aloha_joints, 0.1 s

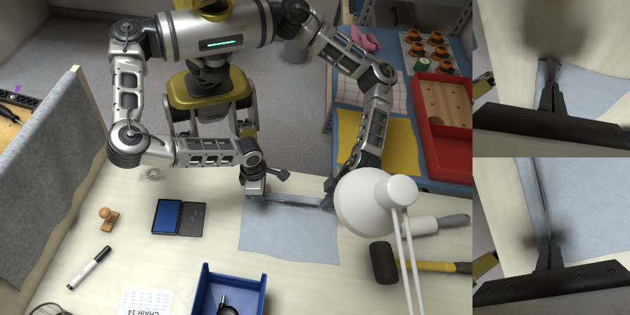R joints 80 14 -108 99 -110 60 -153, 381 44 780, 10 22 -97, 91 -42 0, 2. L joints 61 45 -75 85 -95 79 -79, 460 214 780, -11 -22 -97, 91 -42 0, 2. Torso joints 381. Base. Camera 845 -198 1632, -58 20 -79, 30 95 2
[1.059, 0.792, -1.307, 1.478, -1.666, 1.381, -1.382, 0.02, 1.388, 0.237, -1.878, 1.730, -1.923, 1.043, -2.672, 0.02, 0.381, 0.000, 0.000, 0.000]

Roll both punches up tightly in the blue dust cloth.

[1.058, 0.795, -1.307, 1.481, -1.666, 1.381, -1.382, 0.25, 1.388, 0.237, -1.878, 1.730, -1.923, 1.043, -2.672, 0.26, 0.381, 0.000, 0.000, 0.000]
